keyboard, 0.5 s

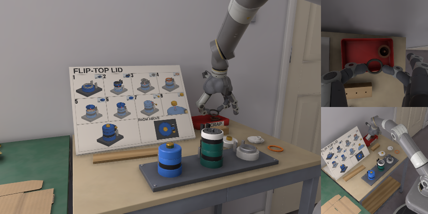R 230 237 938, 1 94 35, 93 -13 33, 37, tips 0 -31 158, 30 96 176, 0 29 160, -30 95 176. Base. Camera 303, 0 22 97, 100 0 0

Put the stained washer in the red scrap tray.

> d2 f12 w7 i1 q1 x15
